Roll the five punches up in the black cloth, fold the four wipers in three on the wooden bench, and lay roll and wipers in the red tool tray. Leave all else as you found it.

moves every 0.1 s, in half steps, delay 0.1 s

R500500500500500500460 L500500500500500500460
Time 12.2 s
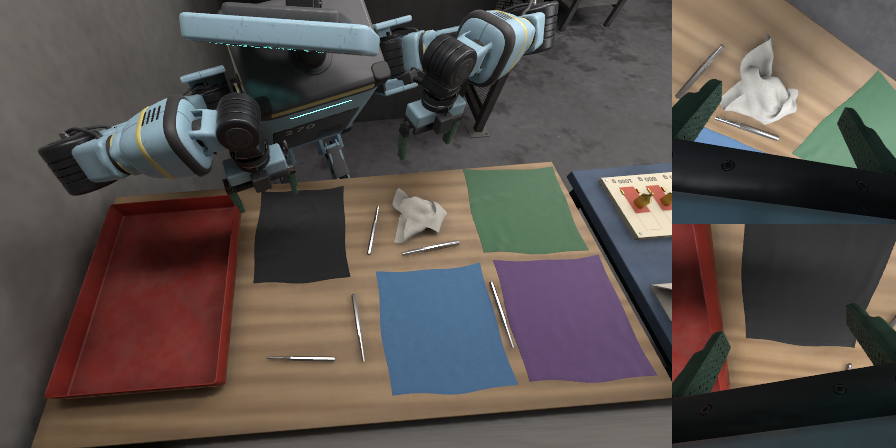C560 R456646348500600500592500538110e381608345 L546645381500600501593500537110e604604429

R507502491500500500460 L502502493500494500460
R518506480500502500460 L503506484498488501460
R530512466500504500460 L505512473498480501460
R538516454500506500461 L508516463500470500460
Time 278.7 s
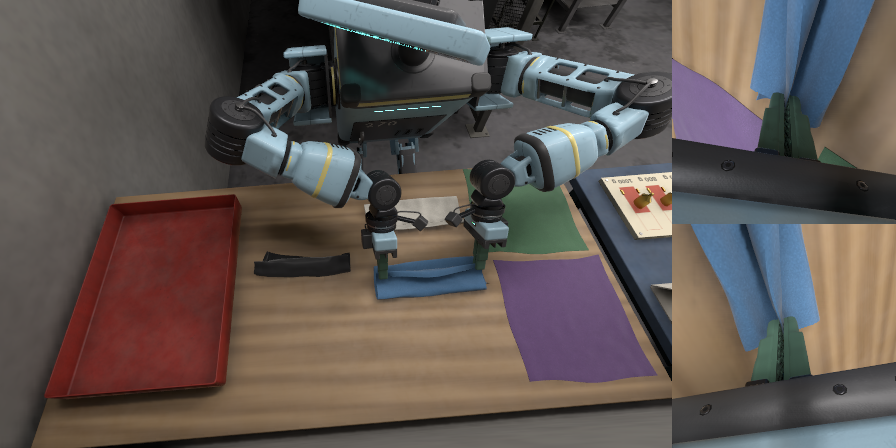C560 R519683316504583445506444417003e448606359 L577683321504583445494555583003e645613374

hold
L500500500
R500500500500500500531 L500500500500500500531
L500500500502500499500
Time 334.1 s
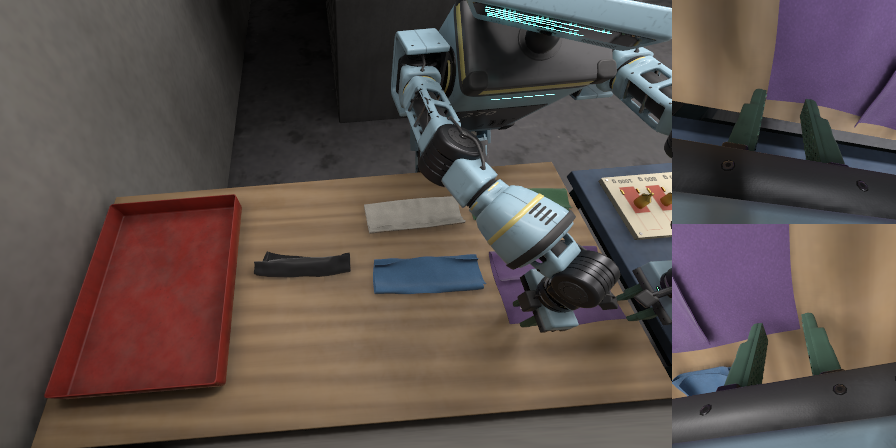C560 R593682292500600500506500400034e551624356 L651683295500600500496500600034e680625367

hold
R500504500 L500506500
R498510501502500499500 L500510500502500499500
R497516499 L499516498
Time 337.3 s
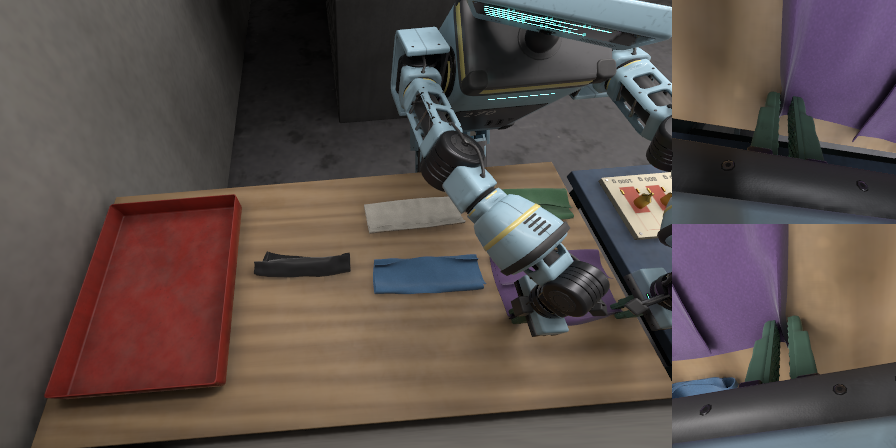C560 R592688292500600504506504400010e553628356 L651689295500600504494496600010e675630366

R499506498500500500497 L499506498500500500497
hold
hold
hold
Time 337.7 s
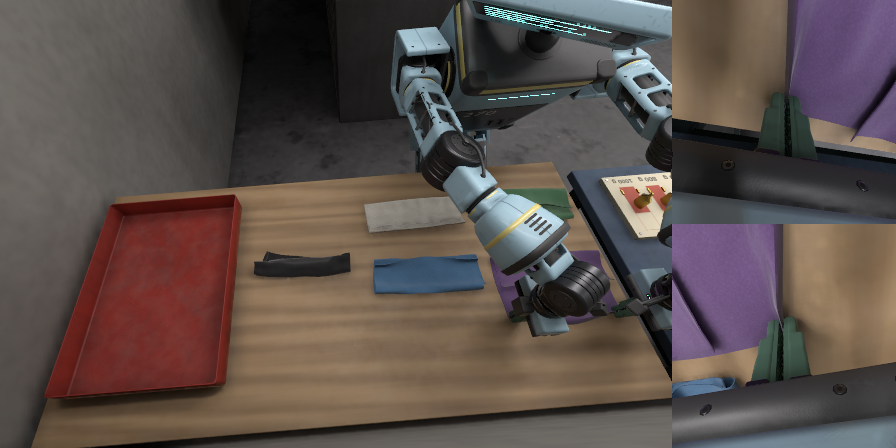C560 R592688292500600504506504400002e553628356 L651689295500600504494496600003e674630366

R500498500496500500500 L500498500496500500500
R500488504491500499506 L501488504491500499506
R499476509487500499500 L501474508487500499500
R500468513483498500500 L499464515483498500500
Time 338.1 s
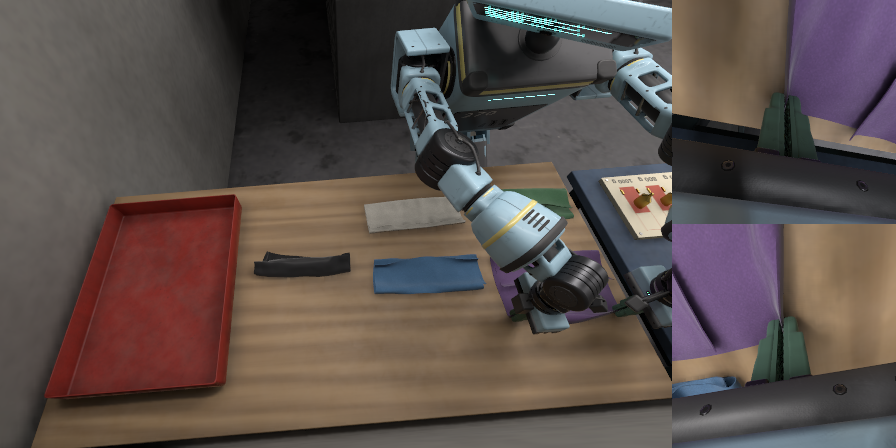C560 R592686293500600499506499400003e549626356 L651688295501600499494501600003e679627366

R500468517480498499500 L499464520481498501500
R499472520482500498500 L499468522480500499500
R498476524482500498500 L499472526482500498500
R499480526480500499500 L500476528482500498500
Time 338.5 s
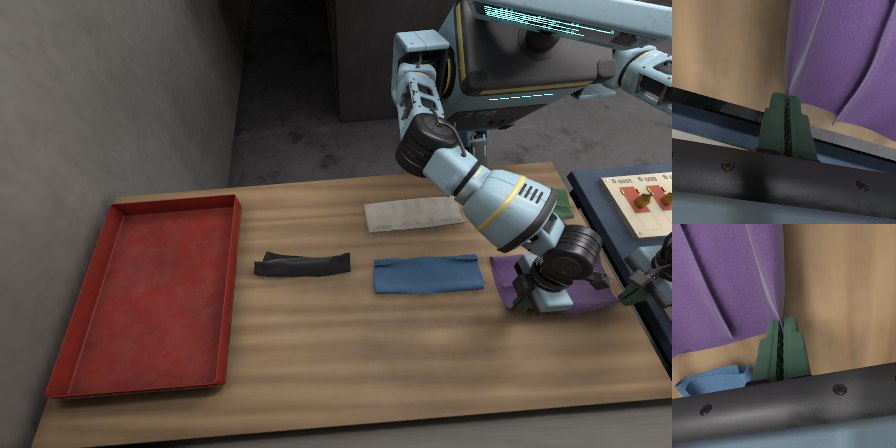C560 R592680297501599485506485401003e538618358 L650680300501599484494516599003e692618370

R500482528480500499500 L498482530480500499500
R498486530482498498500 L497486533481500501500
R497492533482498498500 L498492535481500501500
R497496533480500499500e470472517 L499496537480500499500e531468527
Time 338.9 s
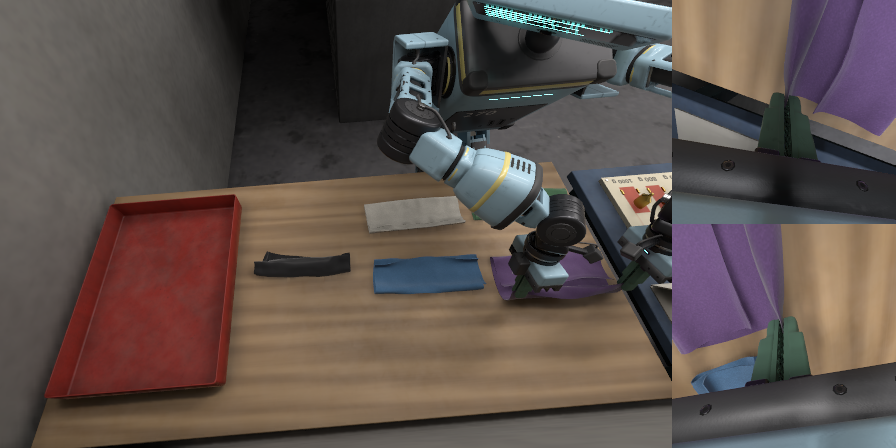C560 R592676303502595470507470405003e529612361 L650676306502595470494530595003e702610375

R499500532480500499500 L499500537482500498500
R499504532482500498500 L498504535482500498500
R499508532484500497500 L498512535483500500500
R498510530484500497500 L498514535483500500500e523504511
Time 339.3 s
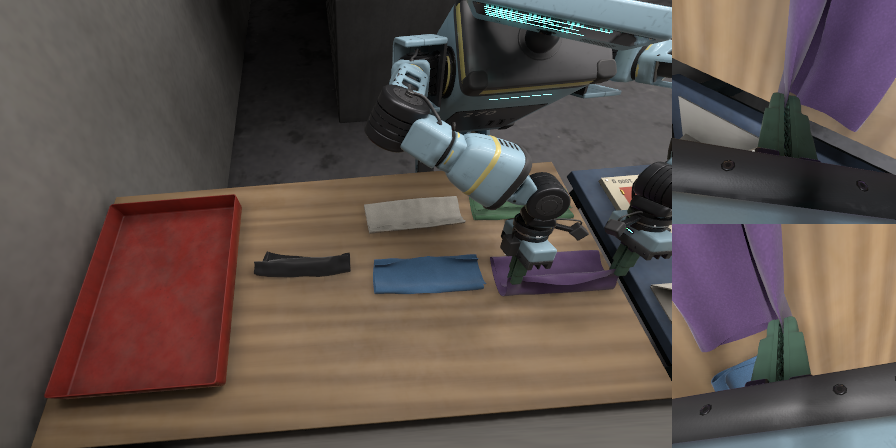C560 R592676310503590457506456410003e523607365 L650677314503590456494544590003e708605380

R498514530485498499500 L499516532485500499500e523518504
R500518528485498501500 L500520528487498499500e518516502
R499518522487500500500 L498520524487498499500
R499518520489500500500 L499522522489500500500
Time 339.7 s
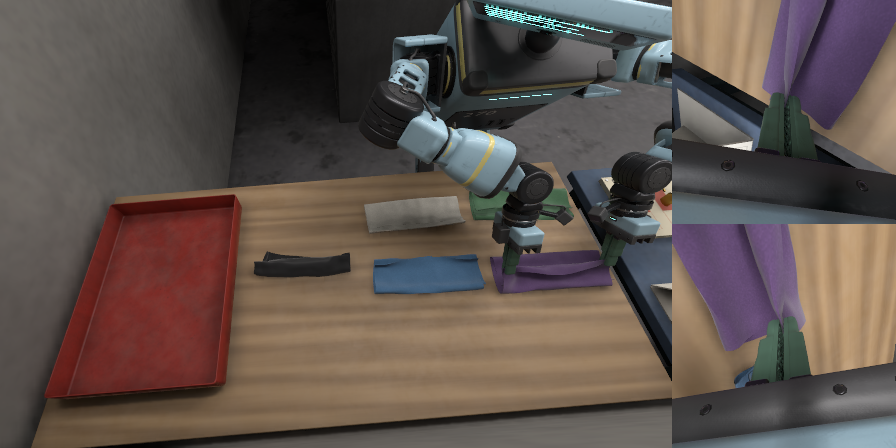C560 R592680317504584446507446416003e520606366 L650680321504584446494554584003e712607382

R497516516491500499500 L499518515493500498500
R500512511 L500512511496500500500
R500506506497500499500 L498506507
hold
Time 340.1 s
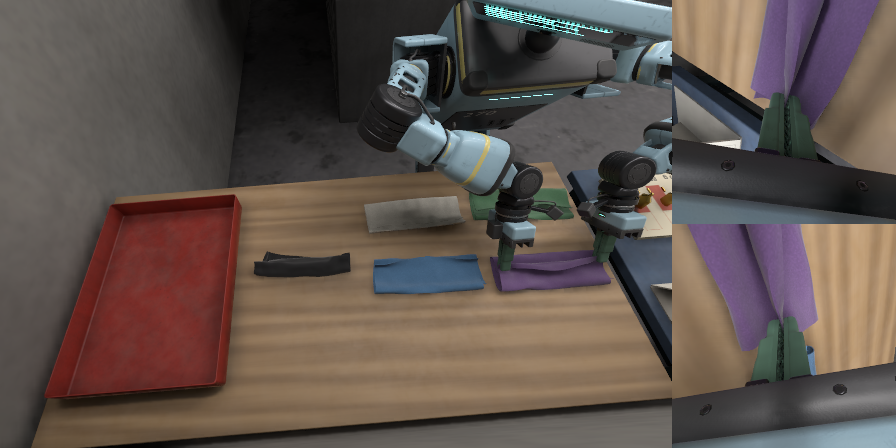C560 R591683320505581442506442419003e520607366 L649683324504581442494558581003e713608381

R500500500
hold
hold
R501500502503500501531 L500500500502500499531
R499500503505500502500 L501500502504500500500
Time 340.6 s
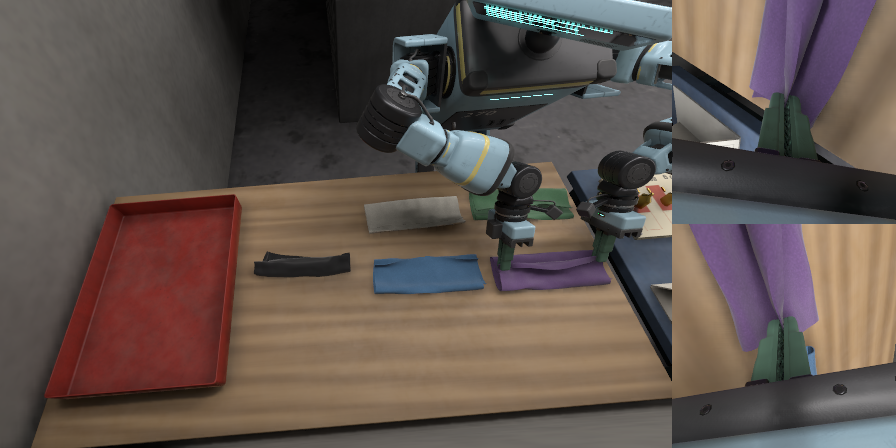C560 R591683320505581441506441419003e520608366 L649684324504581442494558581003e713609381

R499498503509500501500 L500498504509500501500
R500498504511500500500e503492503 L500498504511500500500
R501498502508500499500 L499500503509500501500
R501500502506500500500 L501500502504500500500
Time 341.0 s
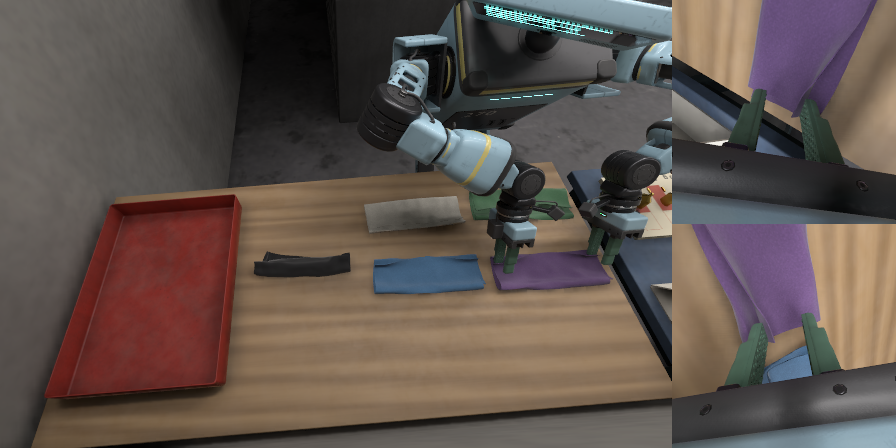C560 R591682321504584446506446416034e520607366 L649683325504584447494554584034e713608382

L500500500502500499500
L500500500
hold
hold
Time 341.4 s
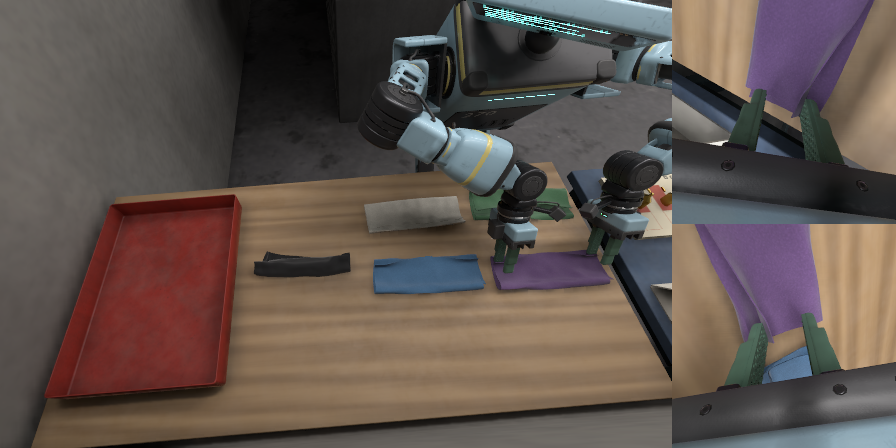C560 R591682321504586449506449414034e520606366 L649683325504586449494552585034e713608382

R499500503507500502500 L501500502507500502500
R500502504513500501500 L501502504513500501500
R500502506520500501500 L500502506520500501500
R499502509524500502500 L499502509526500501500
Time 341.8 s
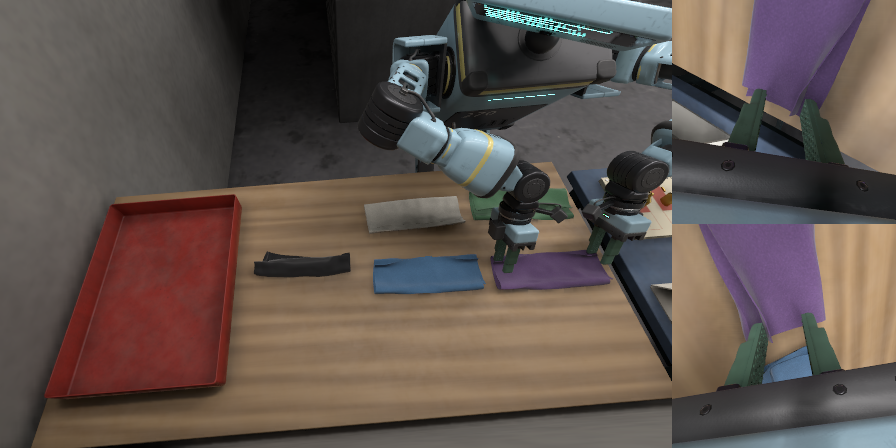C560 R591683322504589455507455411034e520606366 L650684326503589455493546589034e713608382

R499502509527500503500 L499502509529500502500
R499502509529500502500 L499504509529500502500
R499502509529500502500 L499504509529500502500e488504492
R500502511529500502500 L498504511527500503500
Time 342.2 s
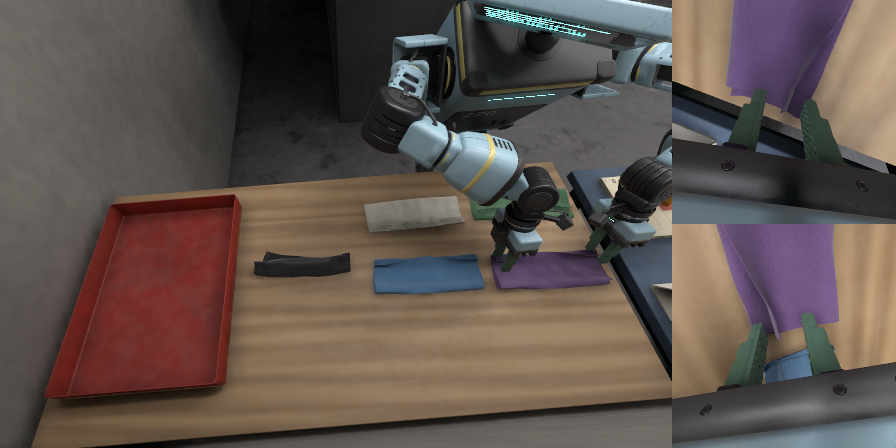C560 R591683324502597474507474404034e521608365 L649684328502597475493525596034e712610380

R500504513529500502500 L498504511527500503500
R499506513527500503500 L500504511526500501500
R499504513522500501500 L500504513522500501500
R499506515515500501500 L500506517517500500500
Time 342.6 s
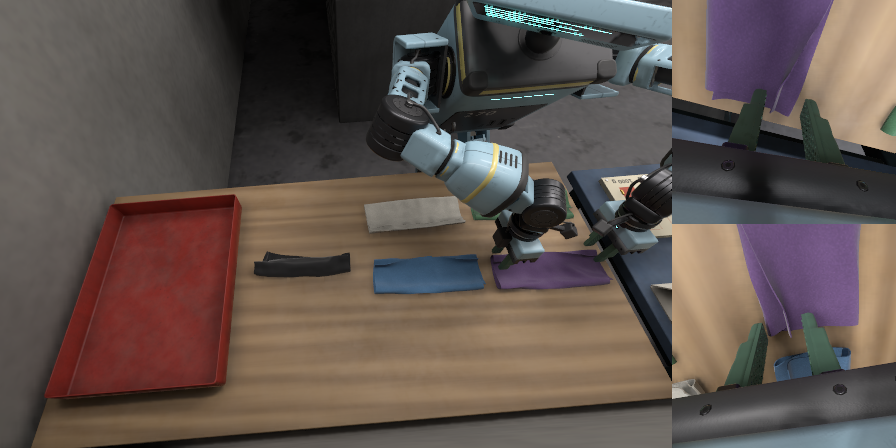C560 R591684326501600495508494400034e524611363 L649685331500600494492506600034e710612378

R497508516509500501500 L498508518
R499508515 L499508515503500501500
R498510511e499494503 L500510513
R499510509e501494502 L499510509
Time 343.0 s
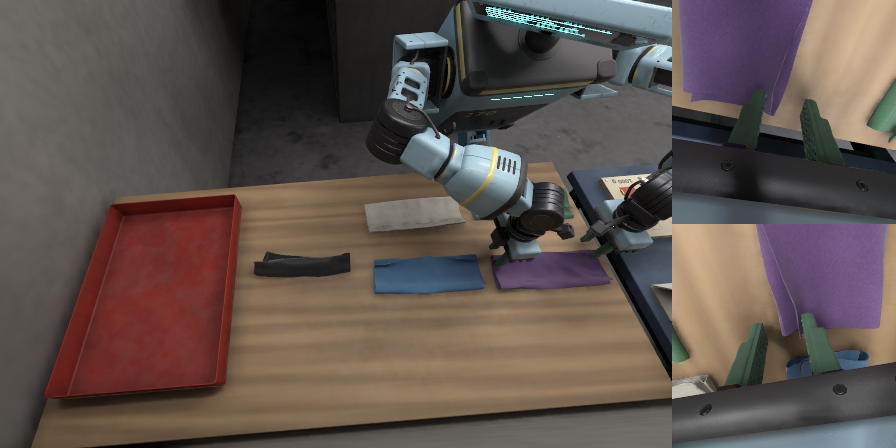C560 R591685330500600500508500400034e524613362 L649687334500600500493500600034e710613378

R500508506 L500508504
R500506504 L500506504
hold
hold
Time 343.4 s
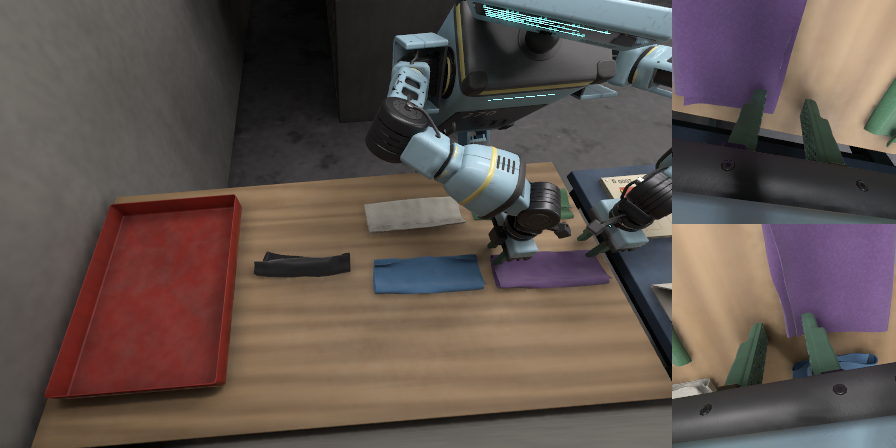C560 R590687331500600500508500400034e524612363 L649688335500600500492500600034e710614378

hold
R500490500 L500490500
R500476504 L501478502
R499466513500502500500 L499468509
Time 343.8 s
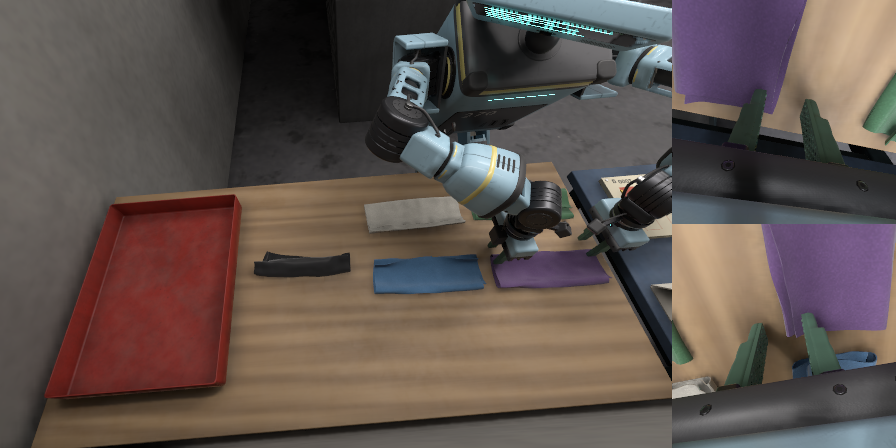C560 R590685331500600500508500400034e523612363 L649687335500600500492500600034e710614378

R501464525 L498464518500502500500
R501472536 L498470529500504500500e507476512
R500484545 L499480539500504500500
R500488551500502500500 L499488543500504500500
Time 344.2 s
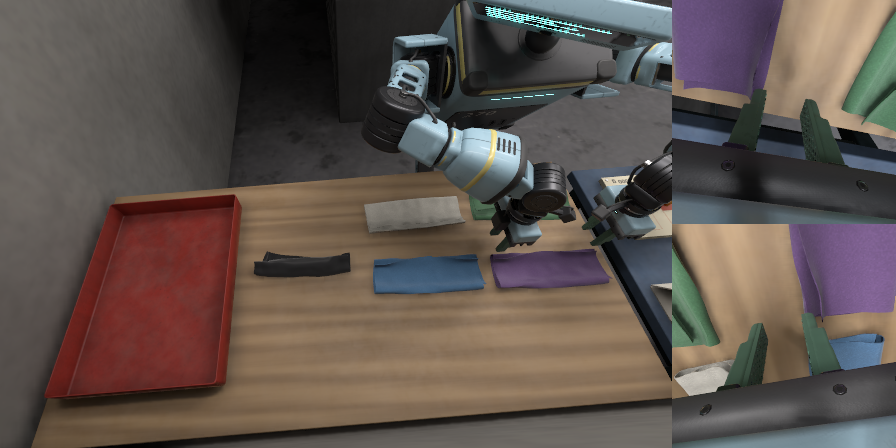C560 R590679337500600500507500400034e521608365 L648680340500600500494500600034e712609380

R500490551 L498490546502506499500
R502494551500502500500 L498494546502506499500
R502498551 L498498546500504500500
R500502551e495486508 L496502546500504500500
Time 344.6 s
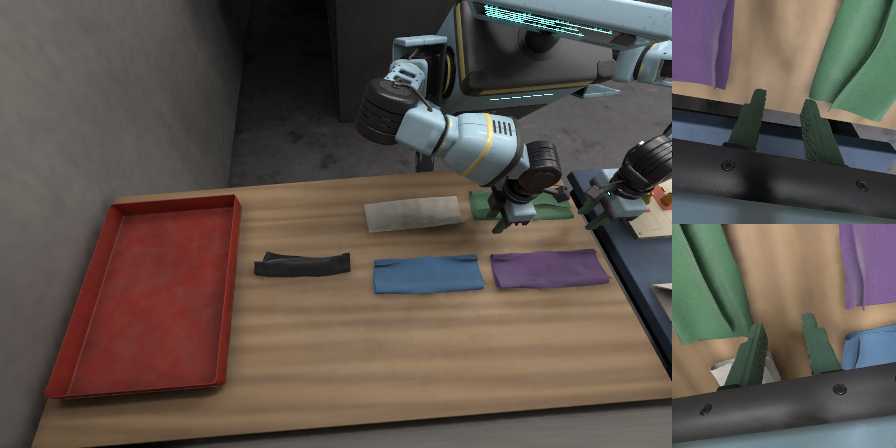C560 R591677349500600500506500400034e518605367 L648678350500600500498500600034e715607383

R500506551500502500500e496486508 L497504544500506500500
R500506545e498492505 L497506539
R499504539e500494504 L498506535500504500500
R499502532 L498504529
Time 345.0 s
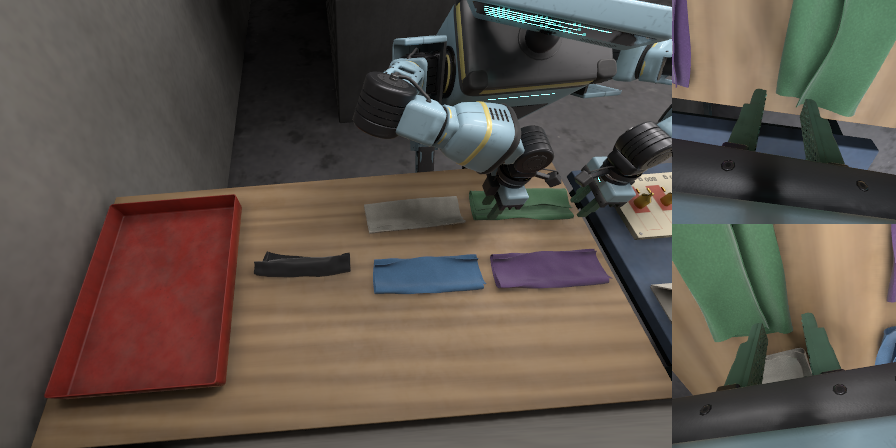C560 R590678359500600499505499400034e517602369 L647679359500600500501500600034e717606385

R500502523503502501500 L499502520
R500502511 L500500511
hold
R500500500
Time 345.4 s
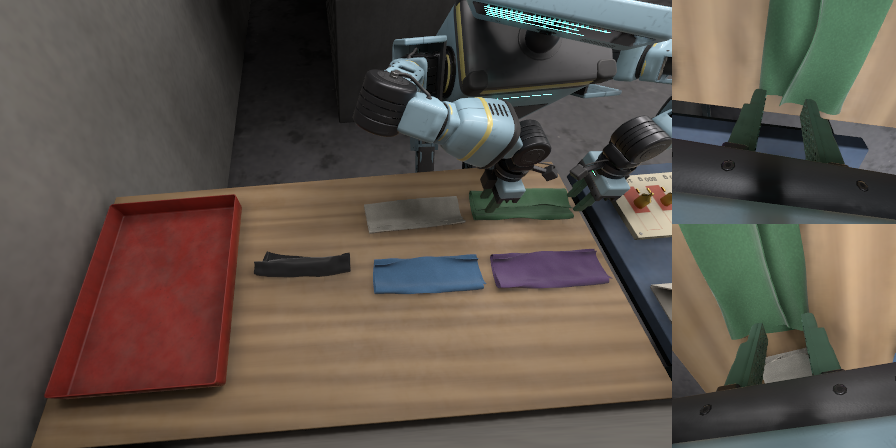C560 R590679363500600500504500400034e517601369 L647679363500600499503501600034e718606386

hold
R500500500500500500485 L500502500503502501485
R502502499506498500500 L500504500509502501500
R501504497517496500500 L499504498517504500500e493504492
R500508496526496501500 L499506498524506502500
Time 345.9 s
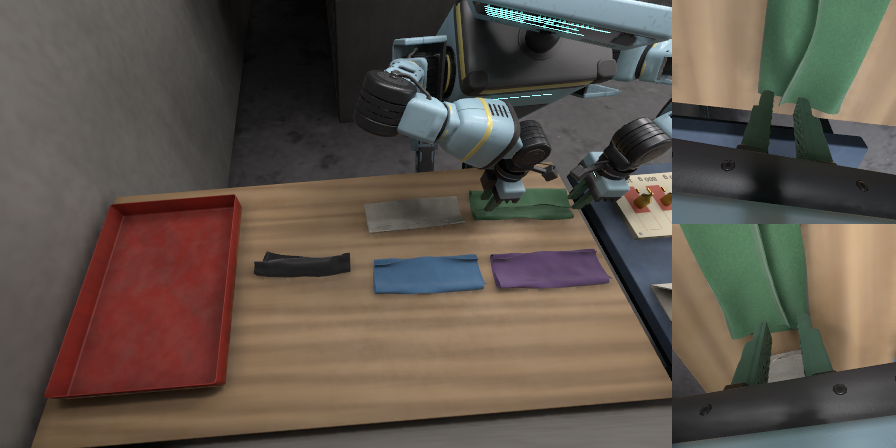C560 R591679363500600502504502400019e517602369 L647680363500600502503498600019e718607386

R502510495532496501500 L499510498531506503500
R503510497535496502500 L500512500536506504500
R502512499533496503500 L500514500534506505500
R500520506529496502500 L500520506527504503500
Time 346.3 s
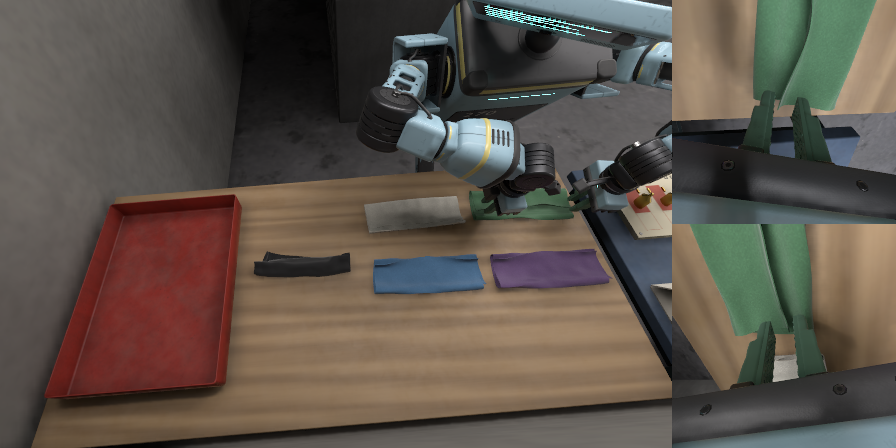C560 R591680362498597525507525403019e519609365 L647682363498597525508475597019e716611382

R500524511522498501500 L500524511522502501500
R499520509513500501500 L500522511515500501500
R498514507507500502500 L498516507507500502500
R500508504
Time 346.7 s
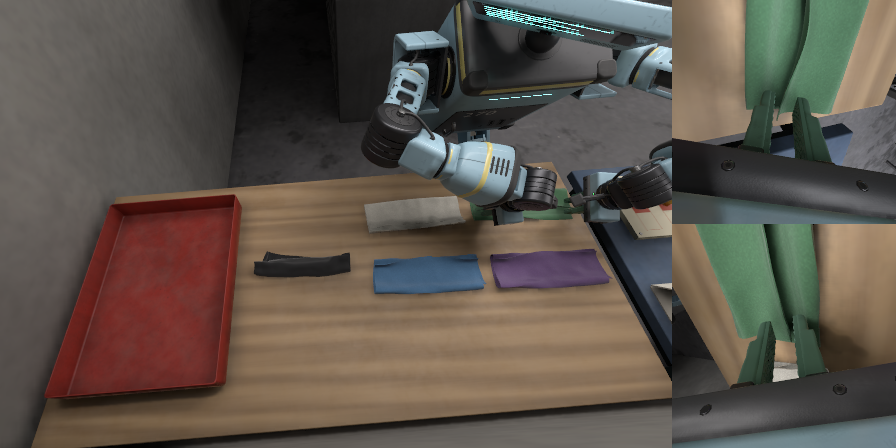C560 R591685364497591541509541409019e521616362 L647686365497591541510459591019e714618379

hold
L501504502
L501504502502500499500
hold
hold
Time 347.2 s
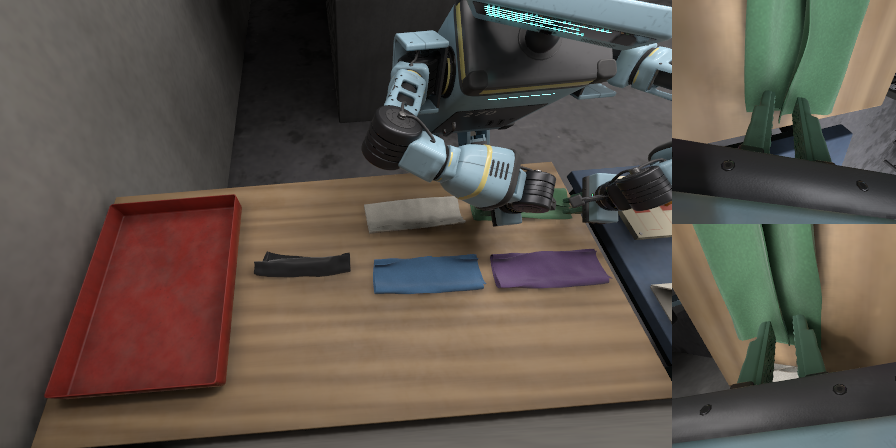C560 R591686364496591542509542410018e522616362 L647686365497591542511459590019e714618378

R500502500500500500497 L501504502500500500497
hold
R500500500502500499497 L501504502500500500497
L501502502500500500497
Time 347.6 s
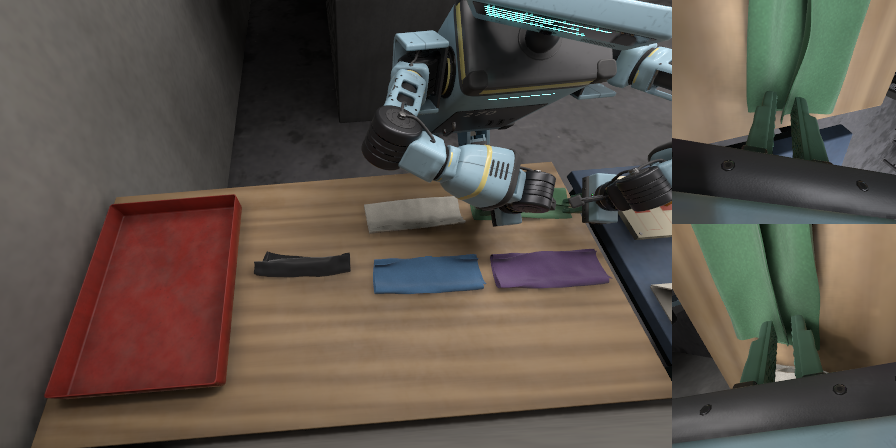C560 R591686364496591542509542410015e522616362 L647687365497591542511458590015e714618378

R500500500500500500497 L501502502500500500497
L500502500500500500497
R500500500500500500497
L500500500500500500497
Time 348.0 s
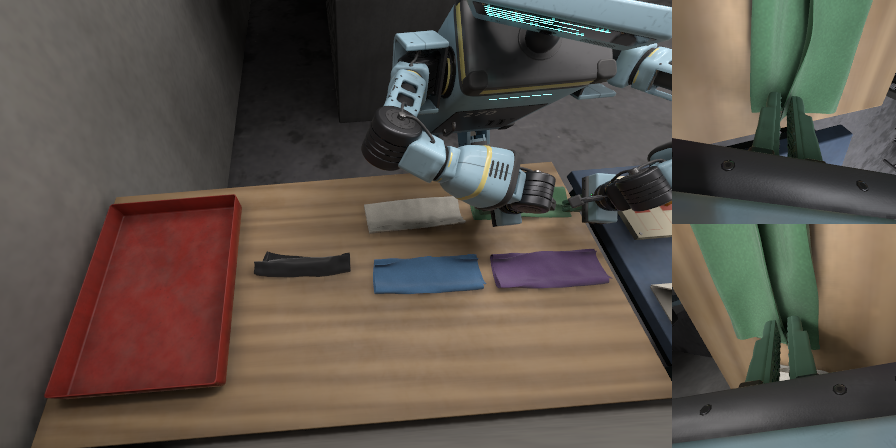C560 R591686364497591542509542410009e522616362 L647687365497591542511458590008e714618378

R502500499500500500497
L500500500500500500497
R500500500
R500500500500500500507
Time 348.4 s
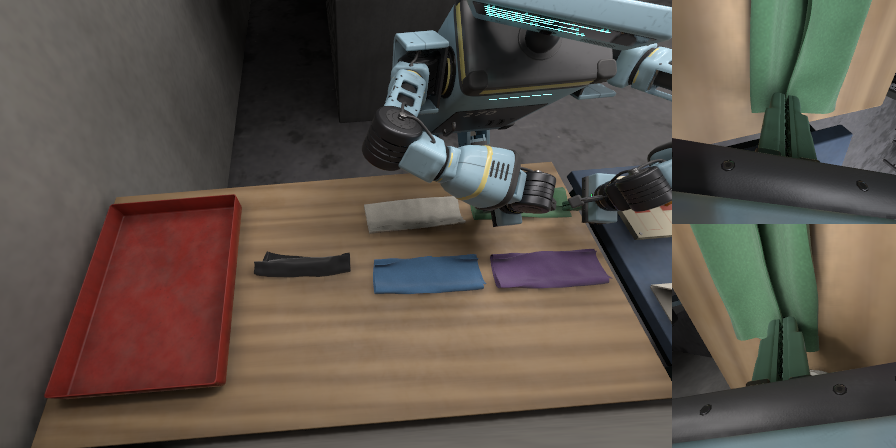C560 R591686364497591542509542410002e522617362 L647687365497591542511458590002e714618378

Re501492502 L500502500500500500507
R500500500 L500500500
hold
hold
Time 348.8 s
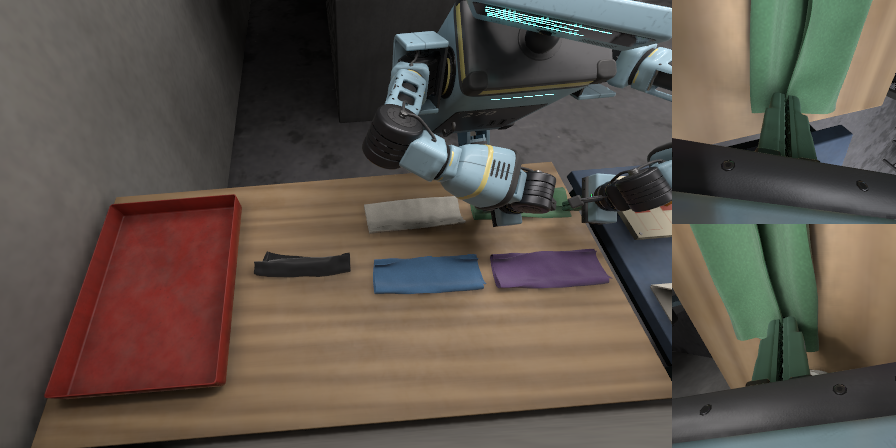C560 R591686364497591542509542410002e522616362 L647687365497591542511458590002e714619378

L500500500
hold
L500498500
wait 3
R499498498503502501500 L501498497504498499500
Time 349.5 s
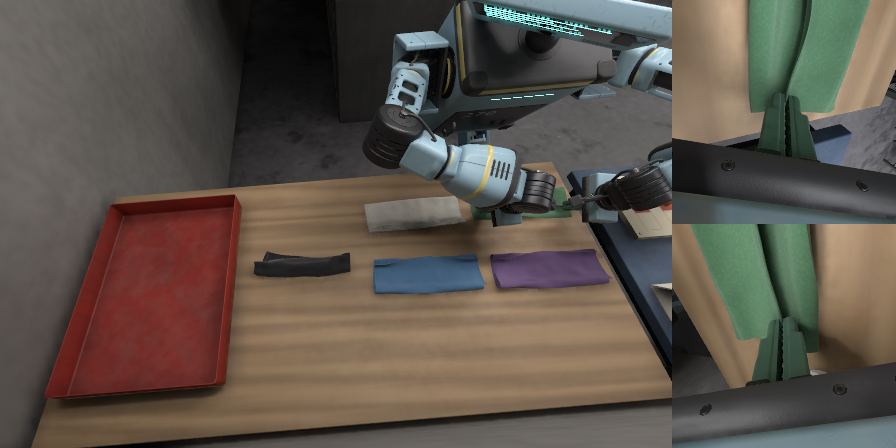C560 R591686364497591542509542410002e522616362 L647686365497591542511458590002e714618378

R500494496507502502500 L500496496506498500500
R502492493511502500500 L500492494511498500500
R501490491513502501500 L499490492513498500500e484500491
R500492489514504503500 L500492489515496499500
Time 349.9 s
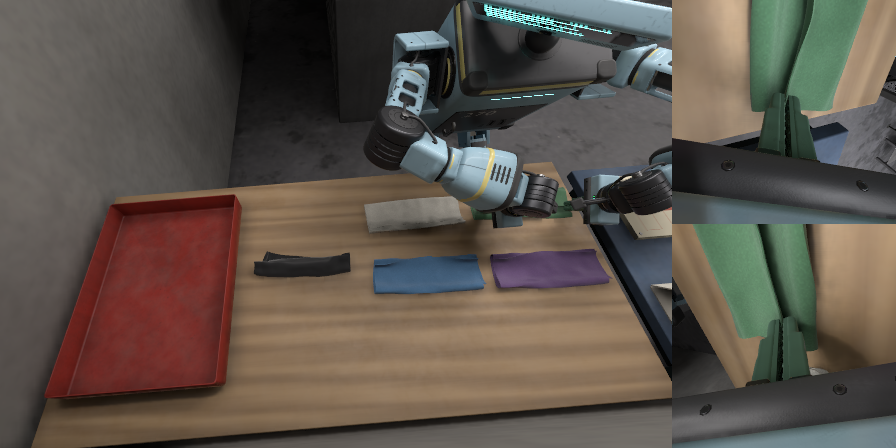C560 R591685363497588547507547412002e523617362 L647685364496588546510454588002e713619378

R500494487512504504500 L500496487515496499500
R500500487510504503500 L500502487512496498500
R500502489508504504500 L500504489508498499500
R498506490508502504500 L500504489506498498500
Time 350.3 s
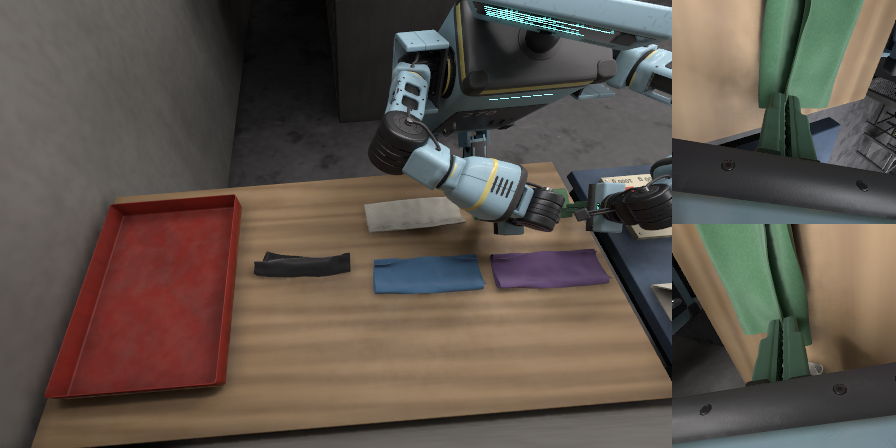C560 R591683361496584555504555416002e525619360 L647684362496583555507445583002e709620376

R499506492505502502500 L501506491504498499500
R500506494503502501500 L500506494504498499500
R500504496 L500504496
hold
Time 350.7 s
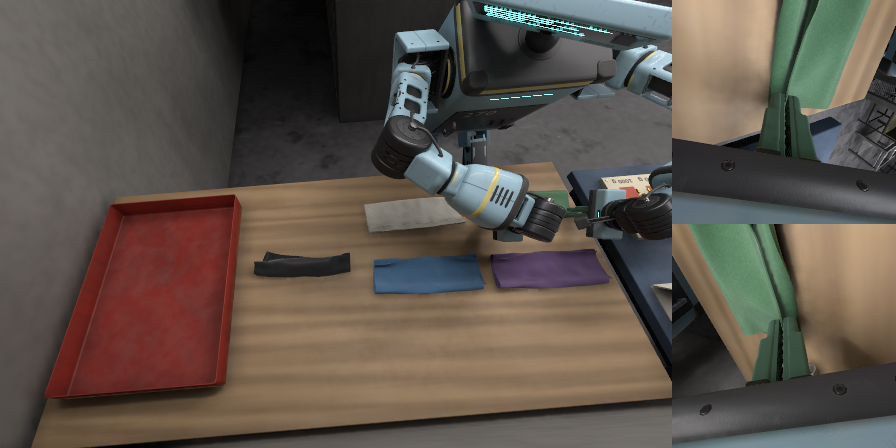C560 R591684359496581558501558419002e527620360 L647686360496581558505442581002e708622374

R499500498
hold
hold
R501500497 L499500496
R500502496 L500502494
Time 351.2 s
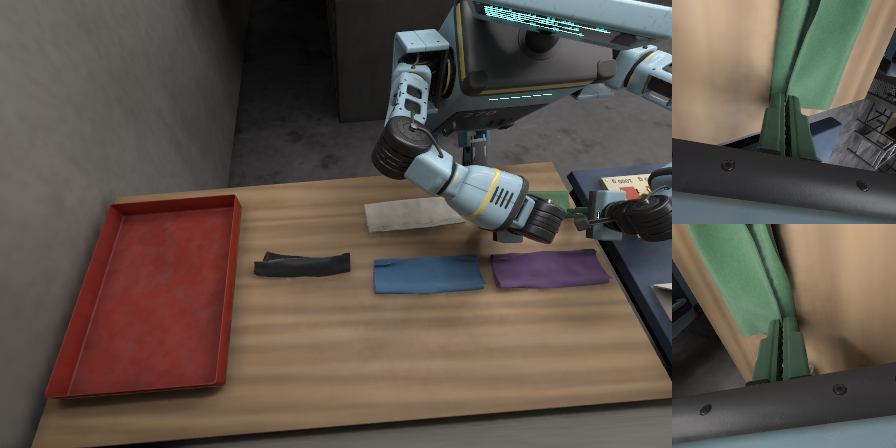C560 R591685359496581558501558419002e527621359 L647686359496581558505442581002e707622374

R500504494 L500502494
R500502494 L500502494
hold
hold
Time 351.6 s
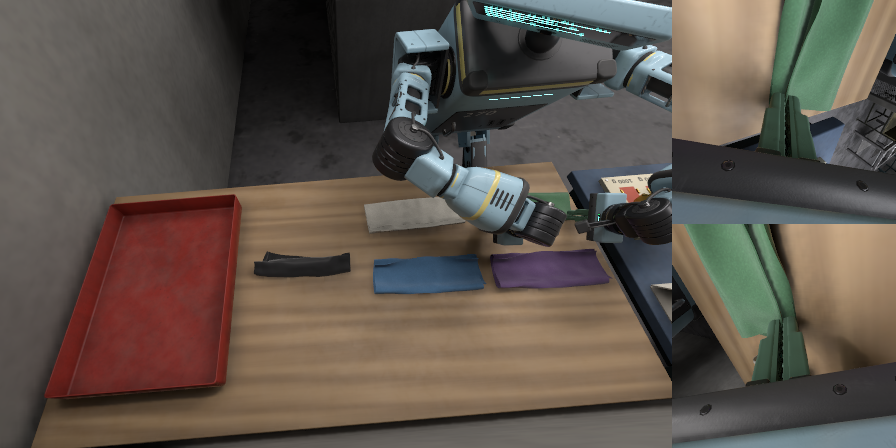C560 R591685357496581558501558419002e527621359 L647686358496581559505442581002e707623374

hold
R500500500502500499512 L500500500500500500512
hold
hold
hold
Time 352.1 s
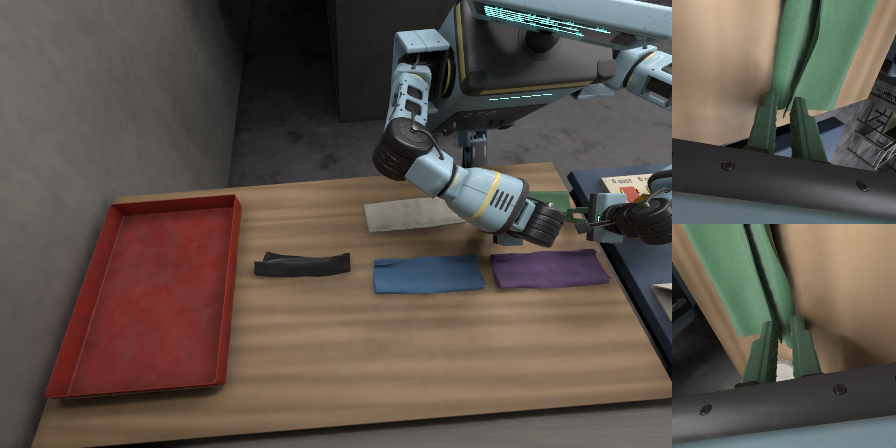C560 R591685357496581559501559419014e527621359 L647686358496581559505442581014e707623374

L500498500
R500498500
L499498498
R500498500 L500498500
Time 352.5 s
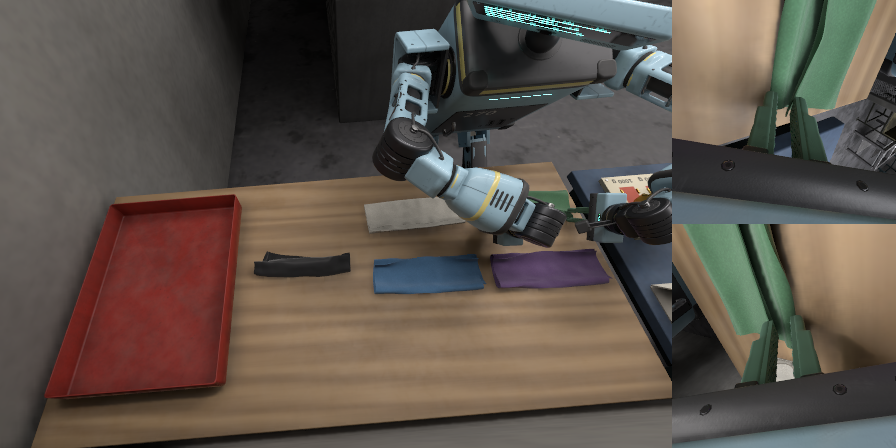C560 R591685357496581559501559419014e527621359 L647686358496581559505442581014e707623374

R500498500 L500498500
hold
hold
hold
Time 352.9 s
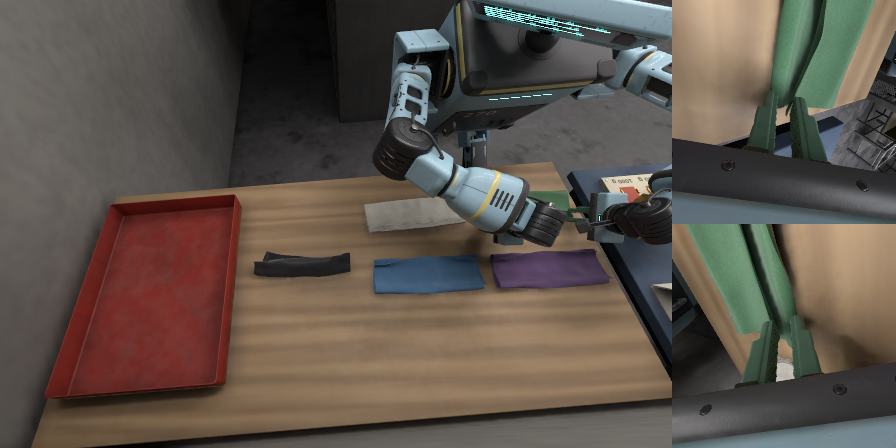C560 R591685357496581559501559419014e527621359 L647686358496581559505442581014e707623374

R500492494496500501500 L500492494497500499500
R500482489492500501500 L500482489491500499500
R501474491482500498500 L499476492483498500500
R501476497476502498500 L499476498478498499500
